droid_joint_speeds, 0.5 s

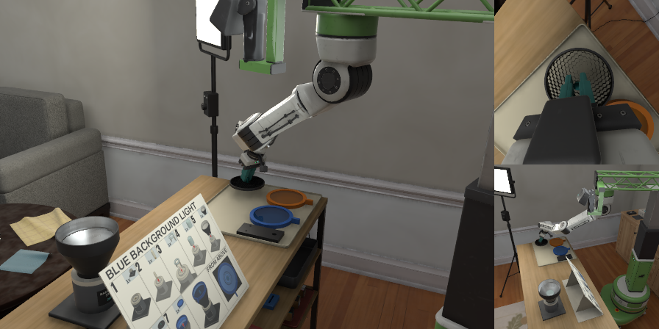R joints 0 53 71 48 -34 -58 -41, 925 -299 873, 42 -8 -90, -20 -98 0, 15. Torso joints 597. Base. Camera -285 984 1608, 64 -68 -36, -72 -69 1

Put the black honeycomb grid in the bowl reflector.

[-0.71, -0.01, 0.24, 0.92, -0.01, -0.47, -0.12, 1.00, 0.001, 0.000, 0.000, 0.000]
